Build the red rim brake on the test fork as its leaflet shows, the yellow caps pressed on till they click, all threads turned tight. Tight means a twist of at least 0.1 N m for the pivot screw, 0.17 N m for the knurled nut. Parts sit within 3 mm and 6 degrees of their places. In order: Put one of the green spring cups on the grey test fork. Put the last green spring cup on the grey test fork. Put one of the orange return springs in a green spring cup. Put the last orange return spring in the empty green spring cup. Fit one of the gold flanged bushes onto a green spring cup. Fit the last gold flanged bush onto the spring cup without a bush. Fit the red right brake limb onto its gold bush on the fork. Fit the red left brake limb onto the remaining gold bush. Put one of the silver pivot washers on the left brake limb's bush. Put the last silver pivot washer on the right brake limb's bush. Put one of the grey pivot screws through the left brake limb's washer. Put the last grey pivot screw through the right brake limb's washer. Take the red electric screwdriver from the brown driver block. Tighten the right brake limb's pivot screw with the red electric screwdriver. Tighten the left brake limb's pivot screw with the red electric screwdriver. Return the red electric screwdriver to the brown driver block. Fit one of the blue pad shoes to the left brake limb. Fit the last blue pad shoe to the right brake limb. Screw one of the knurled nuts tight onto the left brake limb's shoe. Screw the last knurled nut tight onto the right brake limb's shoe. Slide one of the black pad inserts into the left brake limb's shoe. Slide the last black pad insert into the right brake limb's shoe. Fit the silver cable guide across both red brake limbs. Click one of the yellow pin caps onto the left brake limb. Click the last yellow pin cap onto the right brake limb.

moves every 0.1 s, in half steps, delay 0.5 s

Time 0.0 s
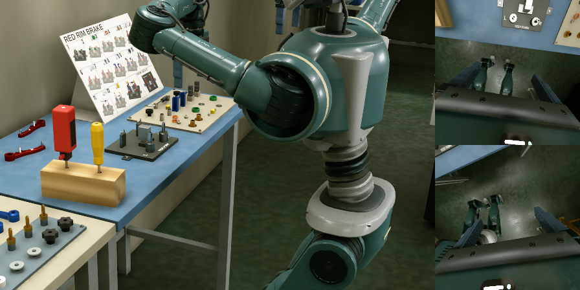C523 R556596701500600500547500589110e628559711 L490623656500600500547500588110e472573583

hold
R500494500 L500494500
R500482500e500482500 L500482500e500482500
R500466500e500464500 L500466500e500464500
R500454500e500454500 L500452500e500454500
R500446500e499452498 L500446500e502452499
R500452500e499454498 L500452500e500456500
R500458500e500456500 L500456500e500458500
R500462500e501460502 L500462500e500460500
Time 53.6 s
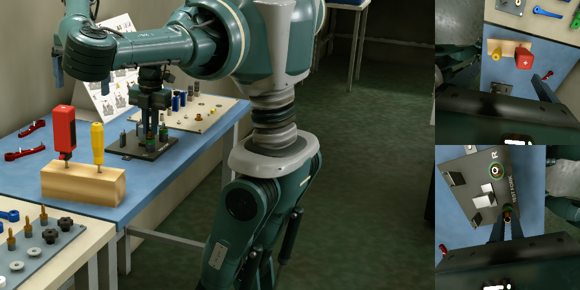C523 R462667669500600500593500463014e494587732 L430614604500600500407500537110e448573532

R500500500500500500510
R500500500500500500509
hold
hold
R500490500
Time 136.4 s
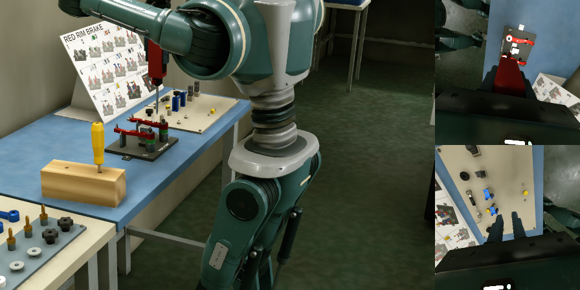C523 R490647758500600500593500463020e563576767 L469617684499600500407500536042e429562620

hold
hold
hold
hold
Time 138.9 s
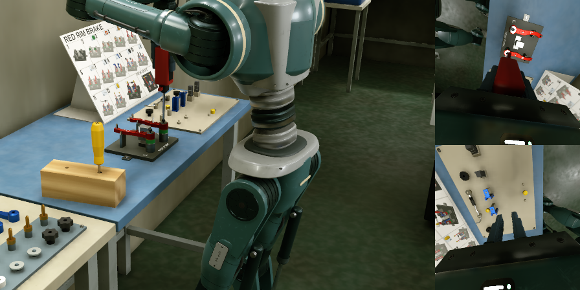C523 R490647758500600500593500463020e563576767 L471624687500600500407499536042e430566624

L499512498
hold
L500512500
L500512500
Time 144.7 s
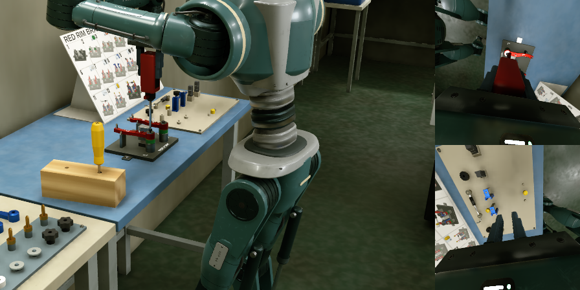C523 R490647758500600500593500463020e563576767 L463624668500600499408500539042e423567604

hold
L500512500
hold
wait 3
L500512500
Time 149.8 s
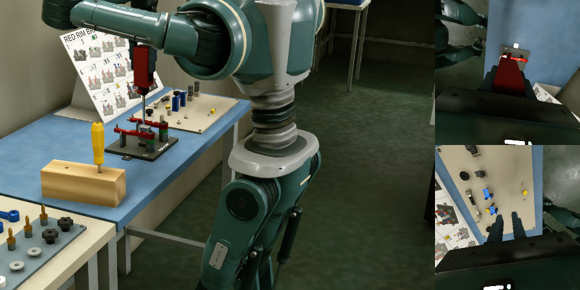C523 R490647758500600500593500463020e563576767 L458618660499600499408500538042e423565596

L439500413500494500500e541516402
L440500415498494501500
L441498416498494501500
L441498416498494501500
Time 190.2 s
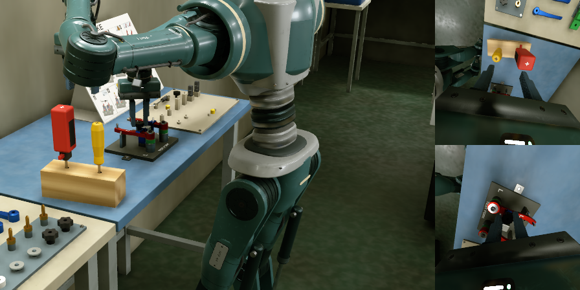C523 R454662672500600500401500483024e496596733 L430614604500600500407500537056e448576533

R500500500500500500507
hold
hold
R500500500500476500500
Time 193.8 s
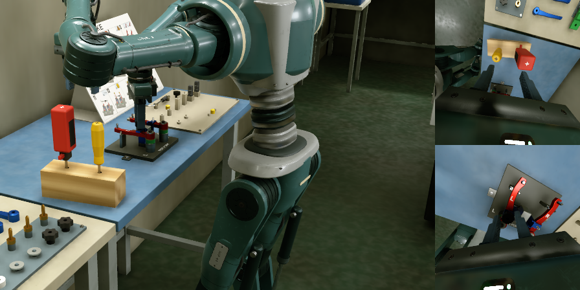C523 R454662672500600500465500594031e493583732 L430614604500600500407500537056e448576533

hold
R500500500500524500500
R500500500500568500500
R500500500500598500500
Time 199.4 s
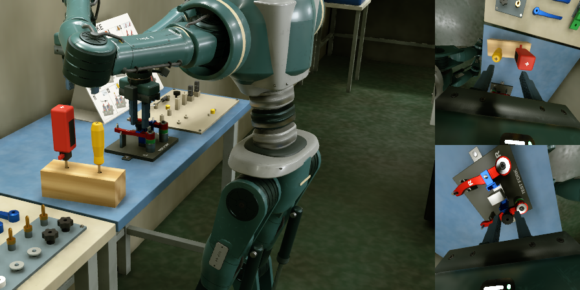C523 R454662672500600501591500459031e494587732 L430614604500600500407500537056e448576533

R500500500500392500500
R500500500499392498500
R500500500499392498500e497486497
R500500500498392501500
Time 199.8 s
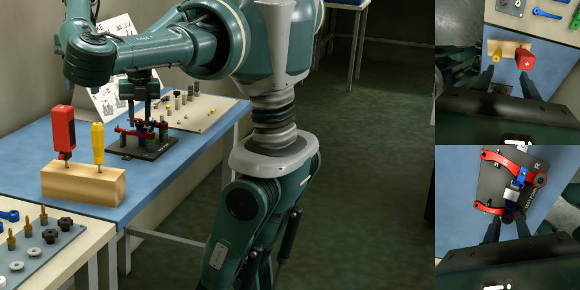C523 R454662672500600501596500528031e493586732 L430614604500600500407500537056e448576533

R500500500498392501500
R500500500500400500500
R500500500500436500500
R500500500500476500500
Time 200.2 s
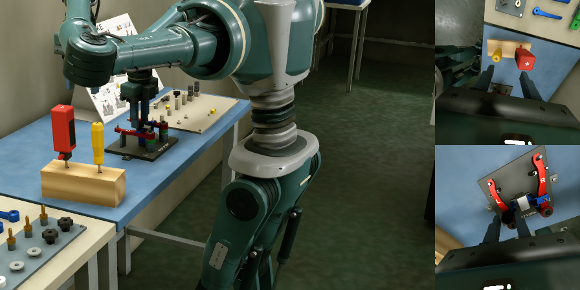C523 R454662672500600501537499593031e493584732 L430614604500600500407500537056e448576533

hold
R500500500502500499489
hold
hold
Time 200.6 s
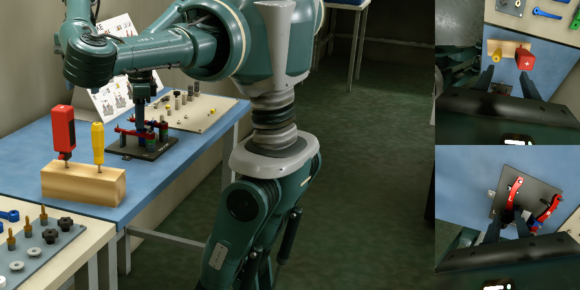C523 R454662672500600500464500593031e493583732 L430614604500600500407500537056e448576533

hold
hold
hold
R500500500500508500500
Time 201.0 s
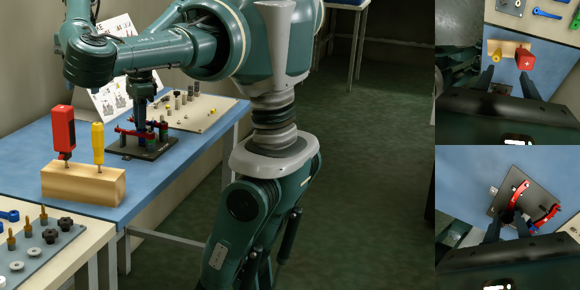C523 R454662672500600500460500592031e493583732 L430614604500600500407500537056e448576533

R500500500500544500500
R500500500500584500500
R500500500500604500500
R500500500500608500500
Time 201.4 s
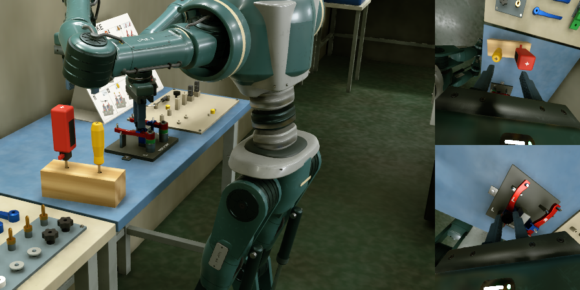C523 R454662672500600500460500592024e493583732 L430614604500600500407500537056e448576533

R500500500501608502500
R500500500501608502500
R501500502500608500500
R501500502500610500500
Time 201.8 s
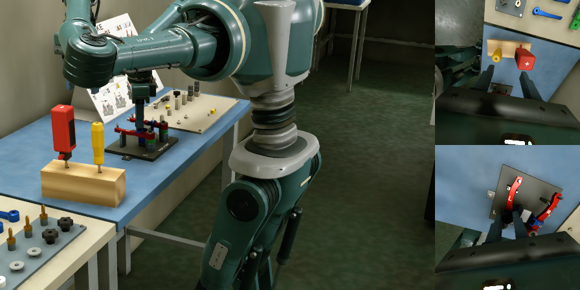C523 R454662672500600500501500600024e493584732 L430614604500600500407500537056e448576533

R500500500500608500500
R500500500500608500500
R500500500500608500500
R501500502502610499500
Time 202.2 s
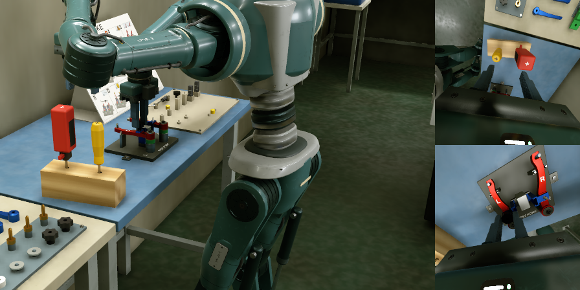C523 R454662672500600501565500576024e493585732 L430614604500600500407500537056e448576533

R501500502502608499500
R500500500502608499500
R500500500500608500500
R500500500501608502500e503502503
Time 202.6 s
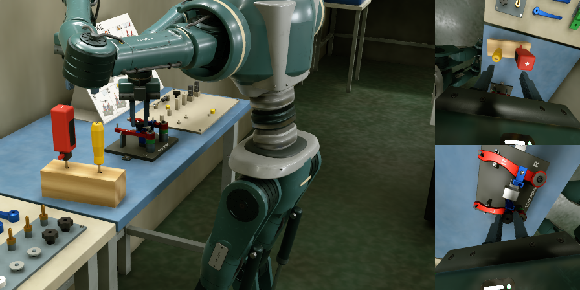C523 R454662672500600500600500506024e493587732 L430614604500600500407500537056e448576533

R500500500500608500500
R500500500502608499500
R500500500502608499500
R500500500500608500500
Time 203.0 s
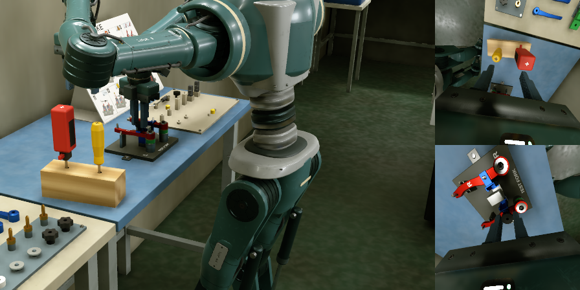C523 R454662672501600501573500432024e494589733 L430614604500600500407500537056e448576533

R500500500500608500500
R500500500500608500500
R500500500500608500500
R500500500502610499500
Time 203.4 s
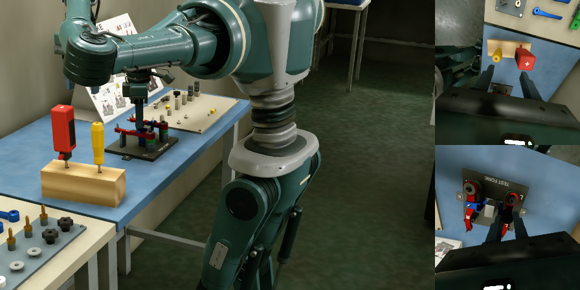C523 R454662672501600501491501400024e494591733 L430614604500600500407500537056e448576533

R500500500502608499500
R500500500500602500500
R500500500500564500500e503506503
R500500500500522500500
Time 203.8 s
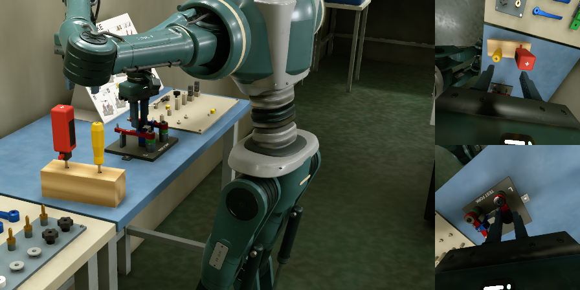C523 R454662672501600500422500438024e496594733 L430614604500600500407500537056e448576533

hold
hold
R500500500499500498510
R500500500499500498507
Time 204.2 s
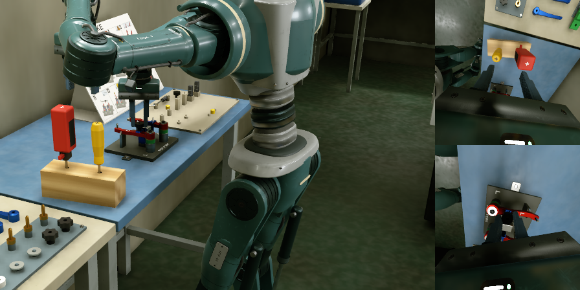C523 R454662672500600500400500507024e496597733 L430614604500600500407500537056e448576533

R500500500500500500500
hold
R500500500500492500500
R500500500500456500500
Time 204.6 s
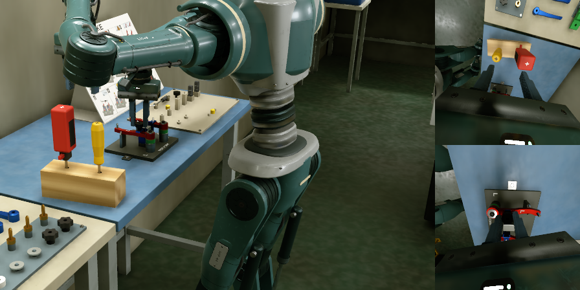C523 R454662672500600500401500511024e496597733 L430614604500600500407500537056e448576533

R500500500500416500500
R502500499500396500500
R502500499500392500500
R500500500500392500500
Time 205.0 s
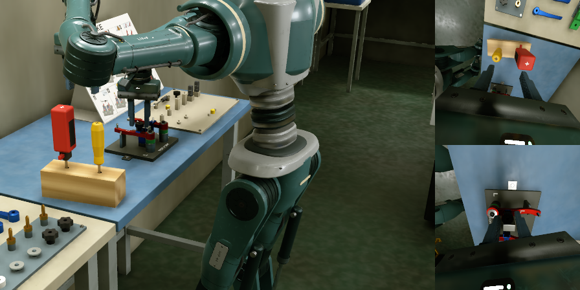C523 R454662672500600500401500511031e496597733 L430614604500600500407500537056e448576533

R500500500500392500500
R500500500499390498500
R500500500499392498500e495482498
R500500500500394500500
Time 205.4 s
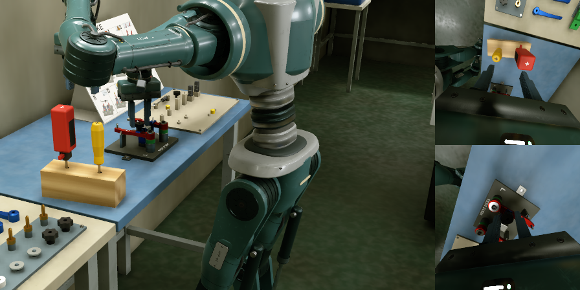C523 R454662672501600500413501451031e496595733 L430614604500600500407500537056e448576533

R500500500498392501500
R500500500498392501500
R501500502500392500500
R500500500500390500500
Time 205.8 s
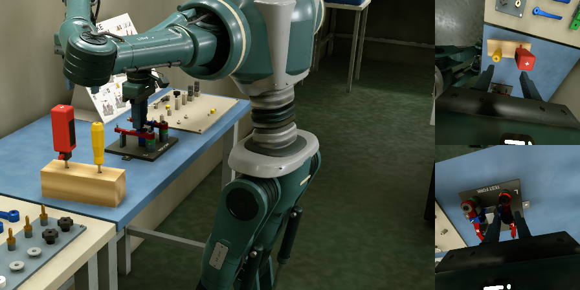C523 R454662672501600501484501401031e494591733 L430614604500600500407500537056e448576533

R500500500500390500500
R500500500500392500500
R500500500500392500500
R500500500499392498500
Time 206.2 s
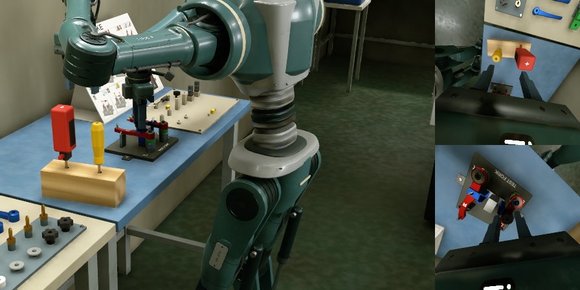C523 R454662672500600501560500420031e494589733 L430614604500600500407500537056e448576533

R500500500499392498500
R500500500500390500500
R500500500500392500500
R500500500500392500500e497484497
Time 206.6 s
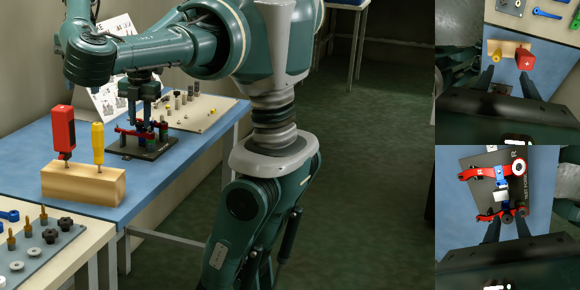C523 R454662672500600501598500478031e494587732 L430614604500600500407500537056e448576533

R500500500500392500500
R500500500499392498500
R500500500499392498500
R500500500498392501500
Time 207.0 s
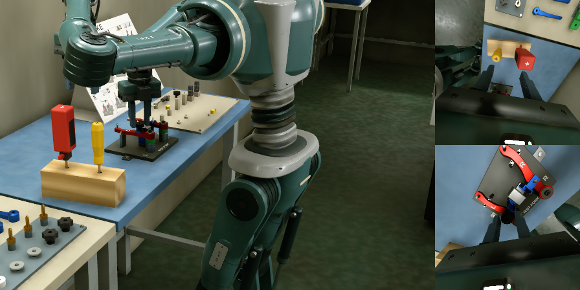C523 R454662672500600501583500556031e493586732 L430614604500600500407500537056e448576533

R500500500498398501500
R500500500500436500500
hold
hold
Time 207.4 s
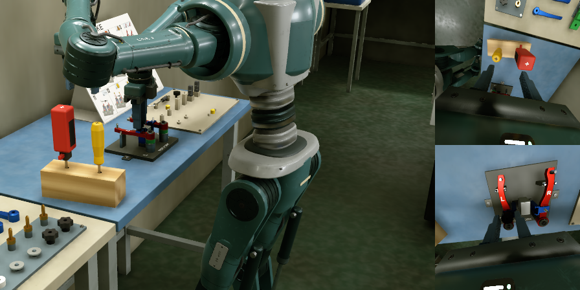C523 R454662672500600500508500600031e493583732 L430614604500600500407500537056e448576533

R500500500500500500489
hold
hold
hold
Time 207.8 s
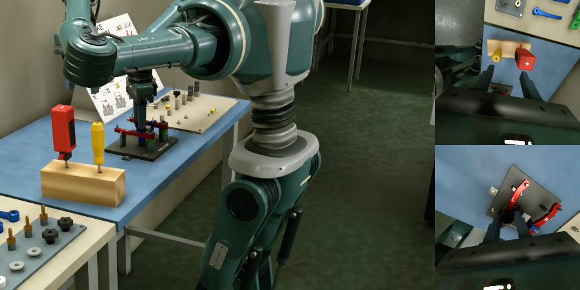C523 R454662672500600500460500592031e493583732 L430614604500600500407500537056e448576533

R500500500500508500500
R500500500500544500500
R500500500500584500500
R500500500500604500500
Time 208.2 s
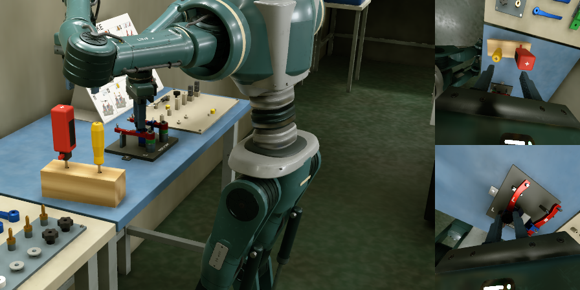C523 R454662672500600500460500592024e493583732 L430614604500600500407500537056e448576533

R500500500500608500500
R500500500500608500500
R501502502502610499500
R501502502502610499500
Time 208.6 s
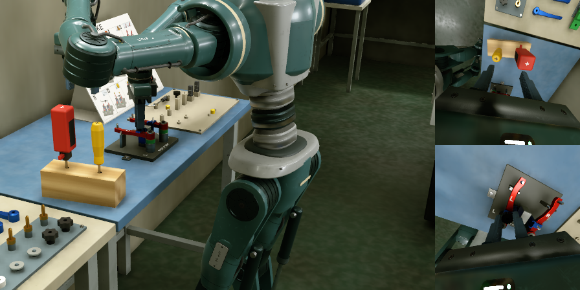C523 R454662672500600500481500598024e493583732 L430614604500600500407500537056e448576533

R500502500500608500500e499502498
R500502500500608500500
R500502500500608500500
R501502502500610500500
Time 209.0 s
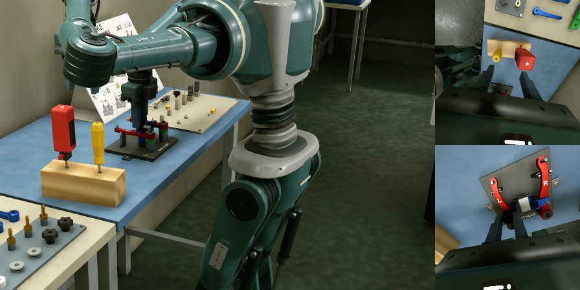C523 R454662672499600500558500582024e493585732 L430614604500600500407500537056e448576533

R501502502500610500500
R500500500500608500500
R502500499499608498500
R502500499500608500500
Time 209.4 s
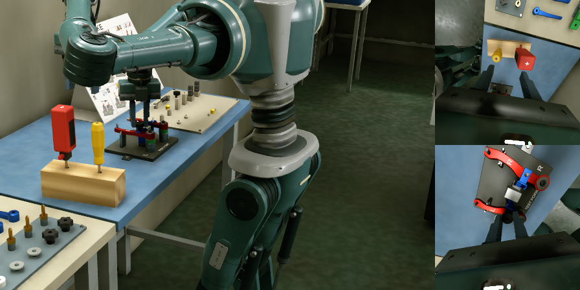C523 R454662672500600501599500515024e493585732 L430614604500600500407500537056e448576533

R501502502500608500500
R501502502500608500500
R500502500502608499500
R500502500502610499500
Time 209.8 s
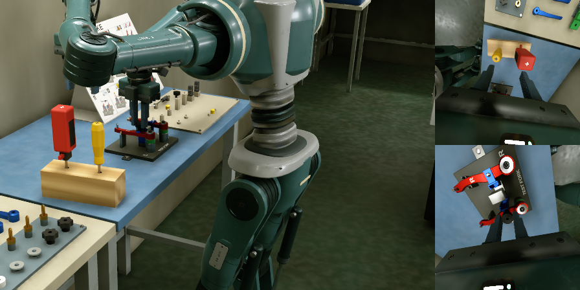C523 R454662672500600501573500432024e494588733 L430614604500600500407500537056e448576533

R500500500500610500500e503506503
R500502500500608500500
R500502500500608500500
R500500500500608500500
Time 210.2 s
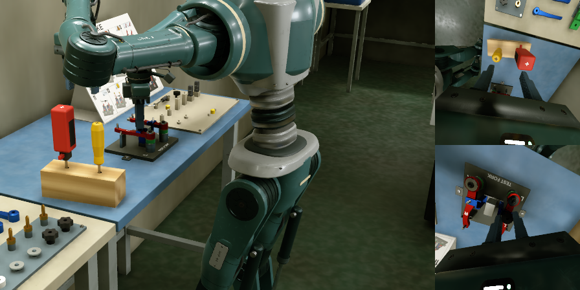C523 R454662672500600500511500401024e494590733 L430614604500600500407500537056e448576533

R500502500500608500500
R500502500502608499500
R500502500500602500500
R500502500500564500500
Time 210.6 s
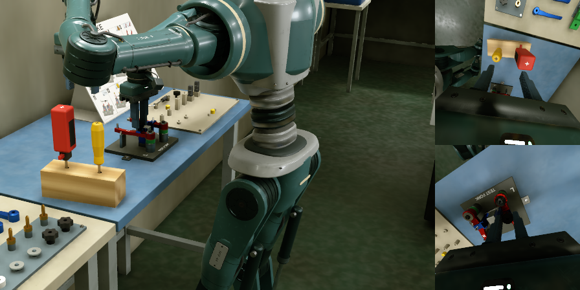C523 R454662672501600500436500423024e495592733 L430614604500600500407500537056e448576533

R500500500500524500500
hold
hold
R500502500499498498510
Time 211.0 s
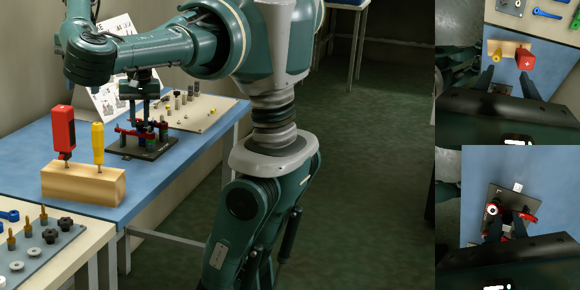C523 R454662672500600500400500493024e496596733 L430614604500600500407500537056e448576533

R500502500499498498507
R500500500500500500500
hold
R498498501500492500500
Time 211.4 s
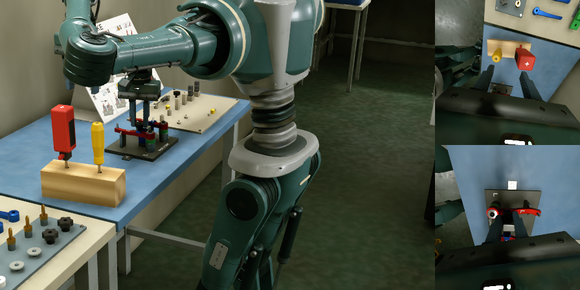C523 R454662672500600500401500512024e496597733 L430614604500600500407500537056e448576533

R500500500500456500500
R500500500500416500500
R500500500500396500500
R500500500500392500500e493478499
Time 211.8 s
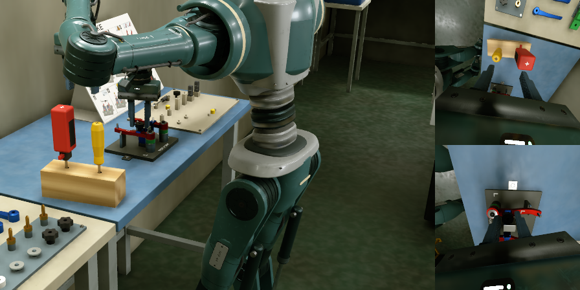C523 R454662672501600500401501512031e496597733 L430614604500600500407500537056e448576533

R500500500500390500500
R500500500500392500500
R500500500500392500500
R500500500500392500500
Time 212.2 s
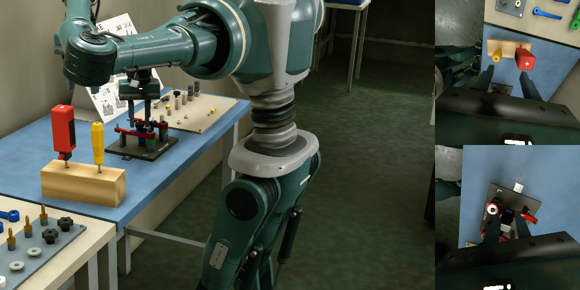C523 R454662672501600500404501471031e496596733 L430614604500600500407500537056e448576533

R502500499499392498500
R500500500499392498500
R500500500498392501500
R500500500498392501500
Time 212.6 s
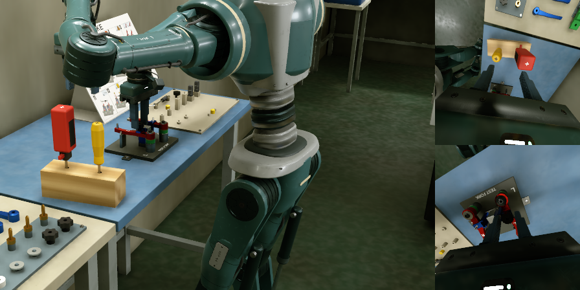C523 R454662672501600501465501406031e495592733 L430614604500600500407500537056e448576533

R500500500500392500500
R500498500500394500500
R500498500500392500500
R500500500500392500500
